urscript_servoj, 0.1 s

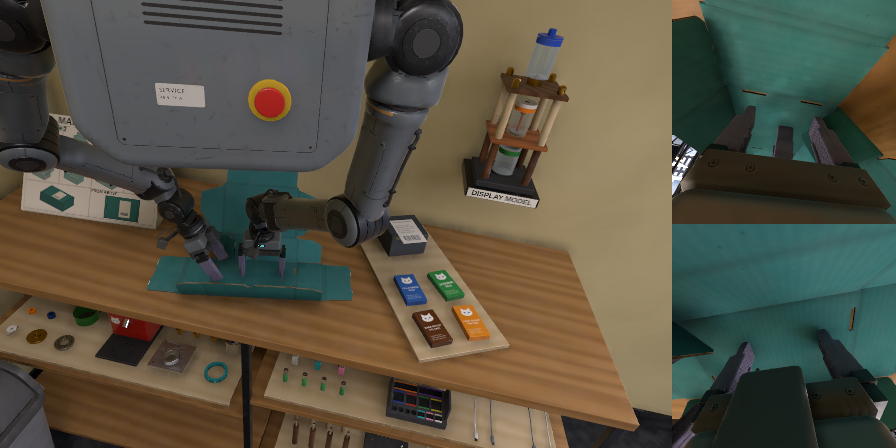R joints 4 -2 -33 64 -1 -68 38, 362 -44 15, 0 0 -100, -7 -100 0, 94. L joints 31 26 -78 67 -40 -11 12, 360 71 35, -4 -45 -89, 100 -8 0, 76. Torso joints 681. Base. Camera -571 -55 836, 81 -15 -57, -12 -99 10
servoj([0.0661, -0.0314, -0.5713, 1.1136, -0.0182, -1.1829, 0.6548]) # right
rq_move(0) # right
servoj([0.5389, 0.4581, -1.3551, 1.1721, -0.7038, -0.1963, 0.2153]) # left
rq_move(48) # left
set_torso([0.681])
set_base([0.000, 0.000, 0.0000])

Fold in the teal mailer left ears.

servoj([0.0648, -0.0334, -0.5746, 1.0848, -0.0198, -1.1591, 0.6531]) # right
servoj([0.5434, 0.4225, -1.3621, 1.1244, -0.7008, -0.1880, 0.1999]) # left
rq_move(156) # left
set_torso([0.680])
set_base([0.000, 0.000, -0.0002])
